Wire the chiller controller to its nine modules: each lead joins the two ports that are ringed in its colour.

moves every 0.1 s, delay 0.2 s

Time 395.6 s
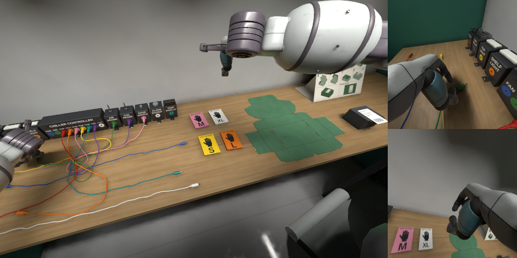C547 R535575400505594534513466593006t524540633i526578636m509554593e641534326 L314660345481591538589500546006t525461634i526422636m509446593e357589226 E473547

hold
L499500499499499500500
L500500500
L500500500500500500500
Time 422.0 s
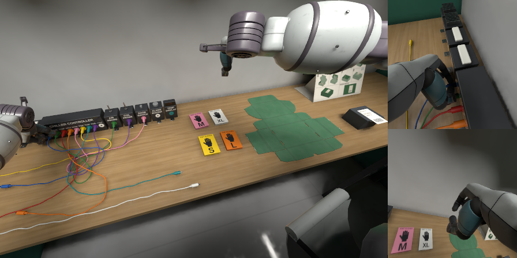C547 R535575400505594534513466593006t524540633i526578636m509554593e641534326 L316658378518586547587463533001t521457633i527427636m509444579e368586253 E473547

L501475483t501504500i499494499m500501506e482490476
L507467475t502503500i499496499m500502509e477491465
L517464469500502500500i500499500m500502509e475493456
L531471469501507500500t502500500i500501500m500500507e477495453
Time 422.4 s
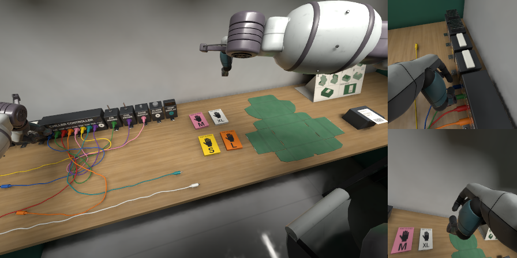C547 R535575400505594534513466593006t524540633i526578636m509554593e641534326 L317648371518586547587464534007t522461633i526422636m509445584e362583243 E473547

L543480475502512501500m500500505e482497456
L552491481502516502500
L555497485502518503500
L556500487502519503500
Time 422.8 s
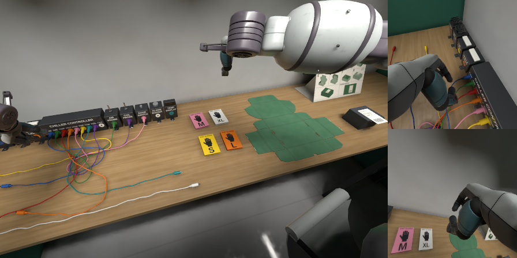C547 R535575400505594534513466593006t524540633i526578636m509554593e641534327 L333639361522586547592466521006t524461633i526423636m509446592e354582226 E473547

L555500488502518502500
L556501488502519502500e496500480
L556500488503519503500e496499482
L556500488503519503500e497500484
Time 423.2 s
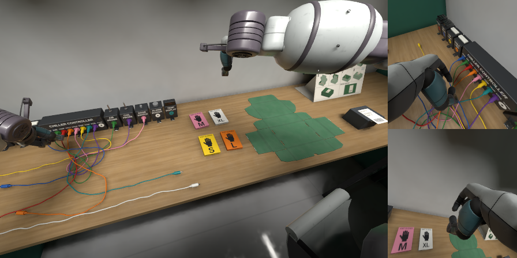C547 R535575399505594534513466593006t524540633i526578636m509554593e641534326 L356639355529586543595470496006t524461633i526423636m509446592e352583216 E473547

L556501487502518502500e498502487
L556500488502518503500e499502490
L556501488503518503500e500503492
L556500488503519503500e500503493
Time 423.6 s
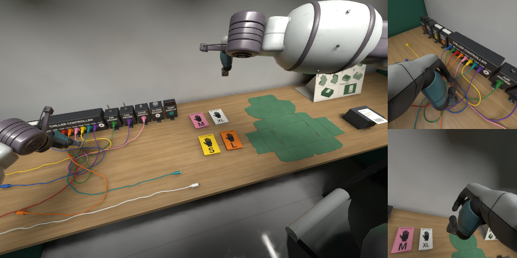C547 R535575400505594534513466593006t524540633i526578636m509554593e641534326 L379639350534586538593476471006t524461633i526423636m509446592e352584211 E473547

L555500488503519503500e501503496
L556500488502518503500e501504499
L555500488502518503500e502505502
L556501488502518502500e503506504
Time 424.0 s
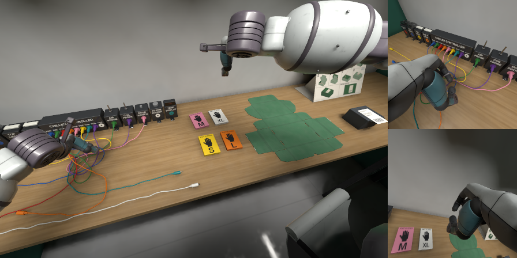C547 R535575400505594534513466593006t524540633i526578636m509554593e641534326 L405639344539587531581483445006t524461633i526423636m509446592e352585209 E473547

L555500489503518502500e504506506
L556500489503518503500e504506509
L556501488503518503500
L556500490502518503500
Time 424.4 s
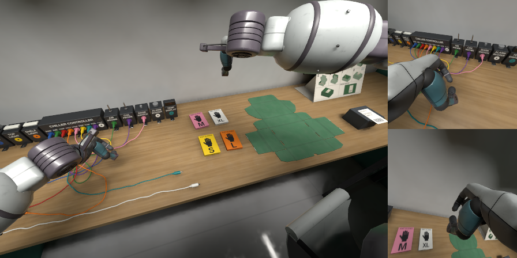C547 R535575400505594534513466593006t524540633i526578636m509554593e641534326 L425639340542587525568488427006t524461633i526423636m509446592e353588212 E473547

L556500491502518503500
L557499492503519503500e508507522
L556501492503519503500e509506524
L554503492502518503500e511508525
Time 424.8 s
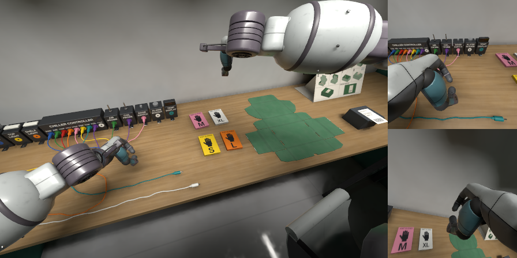C547 R535575399505594534513466593006t524540633i526578636m509554593e641534326 L448639336543589517547494412006t524461633i526423636m509446592e357592219 E473547

L552507491502516503500e513511523
L545515489502513502500
L537524489502510501500
L524534492501506501500
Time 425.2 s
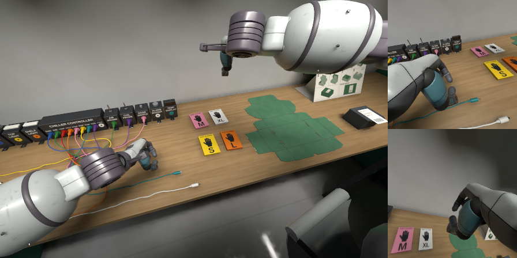C547 R535575400505594534513466593006t524540633i526578636m509554593e641534326 L469642332541590510526499403006t524461633i526423636m509446592e362596229 E473547

L514537497e511520500
L506533500
L504524501
L502513500
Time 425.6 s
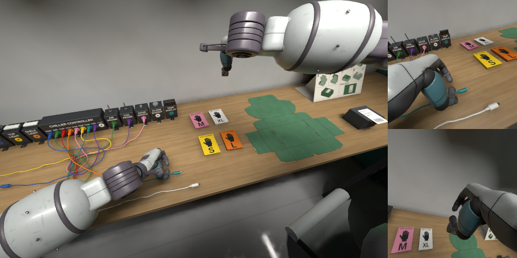C547 R535575399505594534513466593006t524540633i526578636m509554593e641534326 L477656330541591509521500402006t524461633i526423636m509446592e366604229 E473547

hold
L500500500
hold
L502501500
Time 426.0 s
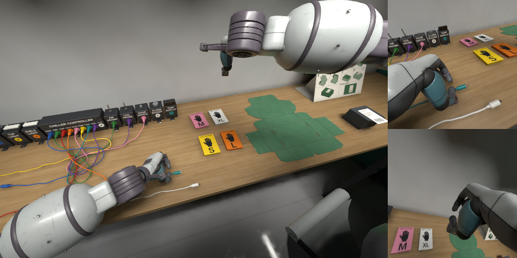C547 R535575399505594534513466593006t524540633i526578636m509554593e641534326 L477659330541591509521500402006t524461633i526423636m509446592e367606228 E473547

L509505501
L516511502500501500500
L517515502
L513515501e510509506
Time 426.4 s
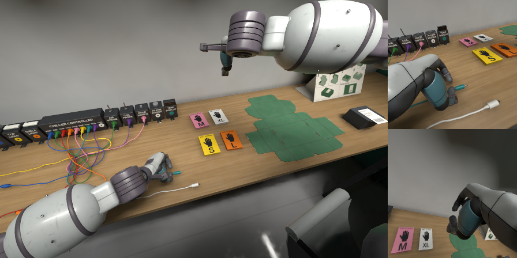C547 R535575399505594534513466593006t524540633i526578636m509554593e641534326 L481661330541591509520500402006t524461633i526423636m509446592e370609230 E473547

L507513501500500500500
L502511500
L500508500
hold
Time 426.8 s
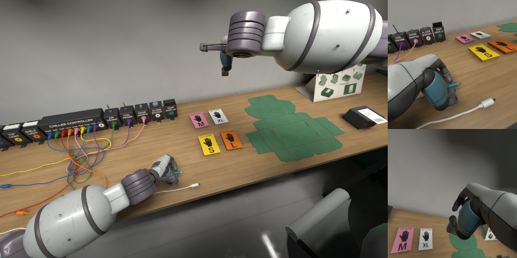C547 R535575400505594534513466593006t524540633i526578636m509554593e641534326 L484667330541591508520500402005t525460632i526423635m509446592e373612231 E473547

L500503500
Lt499500501
Li500502500
Lt499496501i500505500
Li501505500
Li501505500
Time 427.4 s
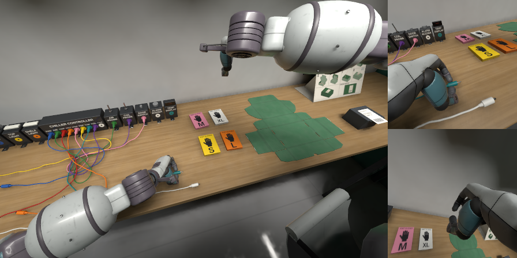C547 R535575400505594534513466593006t524540633i526578636m509554593e641534327 L484667331541591508520500402005t525460633i526424635m509446592e373612231 E473547

Lt499502501i500501500
Lt500498499i501503498m500500499
Lt500494497i501507496m500500496
Lt501490496i502509495
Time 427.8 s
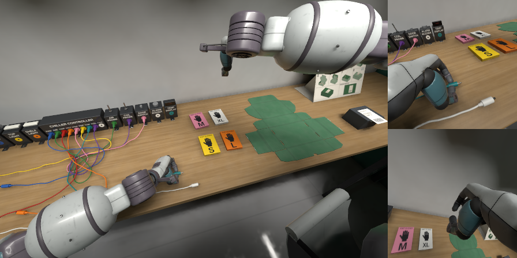C547 R535575400505594534513466593006t524540633i526578636m509554593e641534327 L484667330541591508520500402001t525458633i527428636m509446592e373612232 E473547

Lm500500496
Lt500490497i501509496m500500496
Li501509496m500500496
Lm500500496
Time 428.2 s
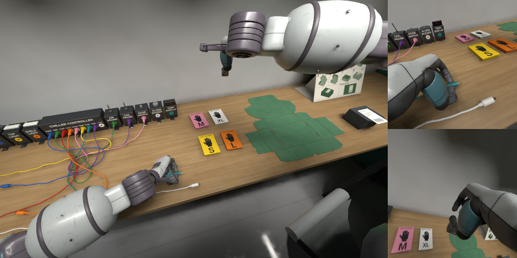C547 R535575400505594534513466593006t524540633i526578636m509554593e641534327 L484667330541591508520500402000t525457632i528430634m509446588e373612231 E473547

Lm500500496
hold
Lt501490496m500500496
L500498500
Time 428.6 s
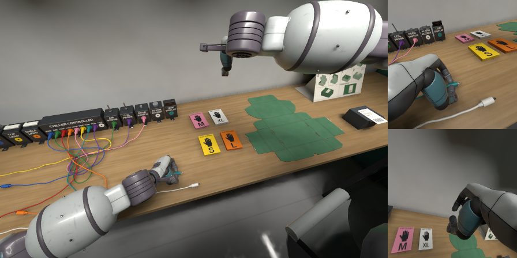C547 R535575400505594534513466593006t524540633i526578636m509554593e641534327 L484667330541591508520500402000t525457632i527430635m509446582e373612231 E473547

L500492500
L500484501t501492497i502508496m500498499
L500477501t500495498i501505498m500498499e495489506
L500473500t500496499i500504499e494487508
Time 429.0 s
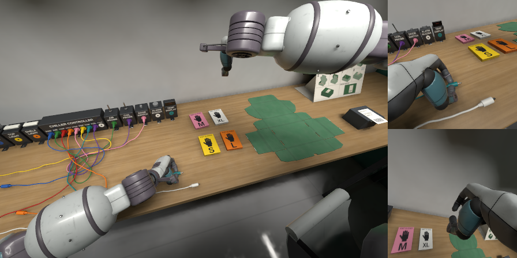C547 R535575399505594534513466593006t524540633i526578636m509554593e641534326 L484665330541591508520500402000t525457632i527430635m509446579e372611231 E473547

L500472500e494487508
L500483499i501504498
L500492500
hold
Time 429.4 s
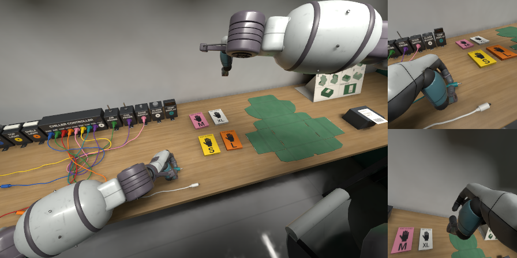C547 R535575400505594534513466593006t524540633i526578636m509554593e641534326 L484655330541591509520500402000t524457633i527429636m509444578e370607234 E473547

hold
L499496505499496499500
L499491510499492498500
L499486517498487497500
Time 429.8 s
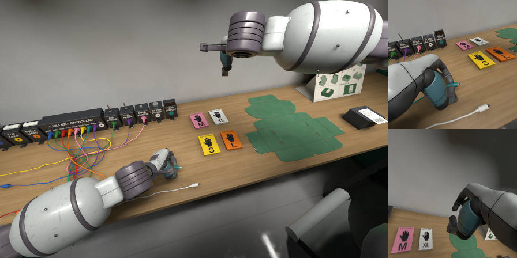C547 R535575400505594534513466593006t524540633i526578636m509554593e641534326 L484654331542591509522500402000t524457633i528429636m509444578e371607235 E473547

L498483521497483497500
L498480524497481497500t501495498i500505497e516506522
L498479524497481496500t502494498i501506497e517505523
L498479524498481496500t502493497i501507496e518505524
